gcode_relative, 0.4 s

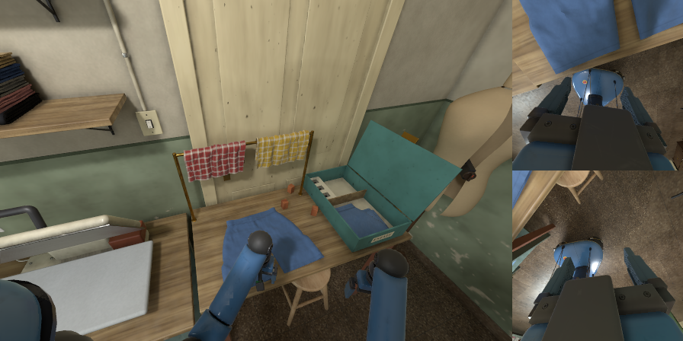R 448 -287 169, 0 0 -100, 0 -100 0, 94. L 455 72 143, 0 0 -100, 0 -100 0, 94. Base. Head 11 38. Camera 114 20 924, 77 15 -62, 19 -98 0

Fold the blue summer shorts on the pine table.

T2 G91 G1 X0.2 Y0.1 Z-0.3
M100 (base) 26.5 77.5 -6.8
